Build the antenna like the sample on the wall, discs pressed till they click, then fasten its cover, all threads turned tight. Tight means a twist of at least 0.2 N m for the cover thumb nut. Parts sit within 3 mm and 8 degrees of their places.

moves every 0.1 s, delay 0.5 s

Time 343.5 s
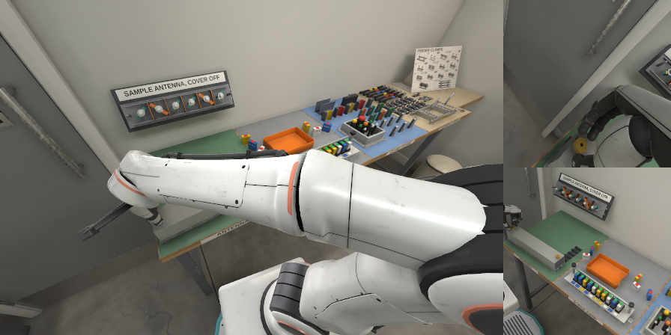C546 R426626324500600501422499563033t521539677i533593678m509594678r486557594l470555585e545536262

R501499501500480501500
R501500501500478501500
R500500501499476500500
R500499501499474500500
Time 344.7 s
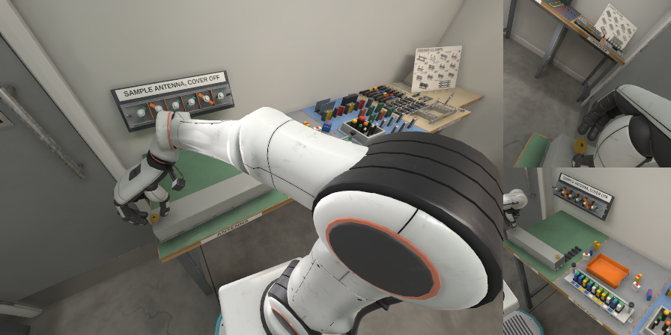C546 R426626324498600500411499454033t521539677i533593678m509594678r486557594l470555585e525534274

R500502500499478498500
R501501500499494498500
hold
hold
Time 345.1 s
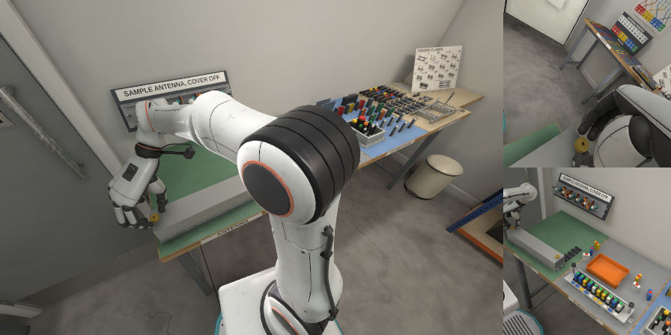C546 R426628324498600499463499407033t521539677i533593678m509594678r486557594l470555585e508538289

R501499499t500505500i500496500m500496500
Rt500506500i500495500m500495500
Rt500506500i500495500m500495500
Rt500506500i500495500m500495500
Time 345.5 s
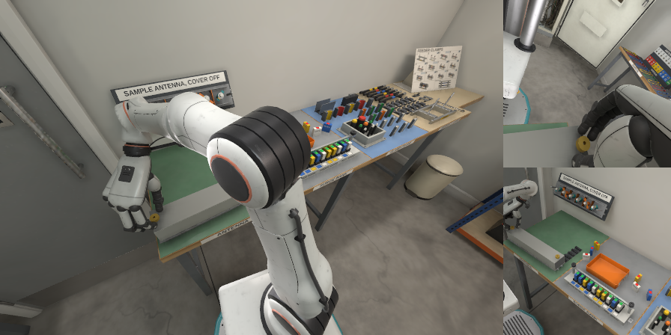C546 R426628325500600498482498402033t521539677i533593678m509594678r486557594l470555585e502540293

Rt500505500i500495500m500495500
R501500499500504500500t500505500i500495500m500501500
R502500499500521500500t501504498i500499499m500498499r500500499
R503500500500539501500t501508497i499498499m500497498r500501497l500501497
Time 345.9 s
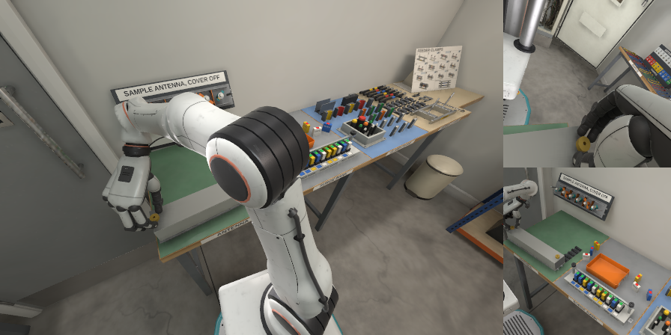C546 R426628324500600498482498402024t521544677i533589678m509590678r486557594l470555585e502540293

R503499499501547501500t502512496i499496498m500495498r500500496l501500496
R502499499501548501500i499495498m500495498r500500496l501501496
R502499499501547502500i499494498r500500496l501501496
R502498499501544502500i499495499r499500496l501501496
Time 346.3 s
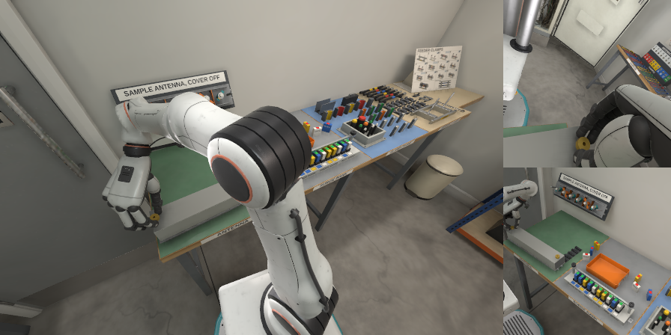C546 R426629324501600498469498405018t521547677i534585678m509588678r486557594l470555585e505539291

R502498499501538502500r499500496
R501498499502534502500r500501496l500501497
R501499499502531501500
R501499500501527501500r500501496l500501497
